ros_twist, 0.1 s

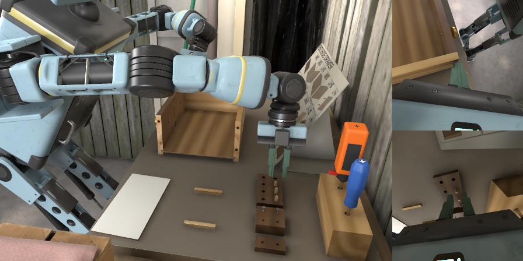R 690 -209 80, 1 -25 -97, 100 0 1, 20. L 356 246 136, -28 -54 -80, -88 47 0, 0. Base. Camera 618 -916 551, -16 87 -46, 98 18 0

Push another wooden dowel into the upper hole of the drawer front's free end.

right_twist: {linear: {x: -0.010, y: -0.001, z: -0.070}, angular: {x: 0.00, y: 0.00, z: 0.00}}
right_gripper: {position: 0.020}
left_twist: {linear: {x: 0.000, y: 0.000, z: 0.000}, angular: {x: 0.00, y: 0.00, z: 0.00}}
left_gripper: {position: 0.000}
cmd_vel: {linear: {x: 0.000, y: 0.000}, angular: {z: 0.00}}
